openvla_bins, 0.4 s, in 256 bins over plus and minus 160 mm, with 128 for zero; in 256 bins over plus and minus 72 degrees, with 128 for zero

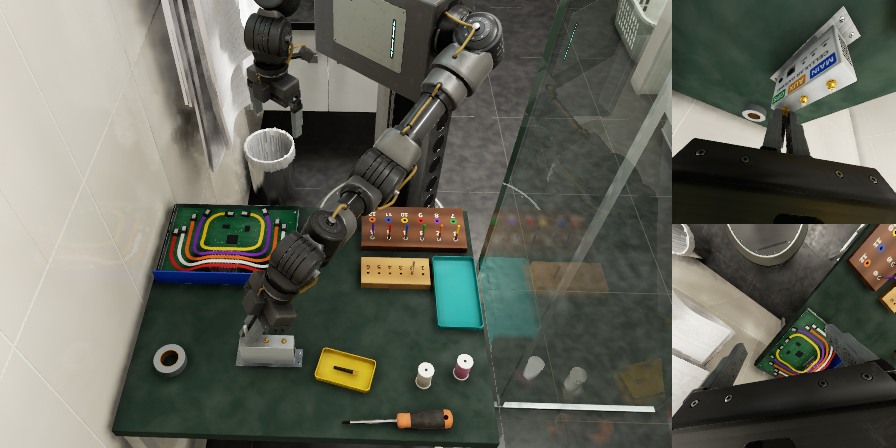R -129 -229 1277, 0 63 77, 75 51 -42, 110. L -166 209 1105, -48 72 50, 45 69 -57, 8. Camera 1077, 0 -63 -77

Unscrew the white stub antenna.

128 128 128 128 128 128 255 128 128 128 127 101 95 0
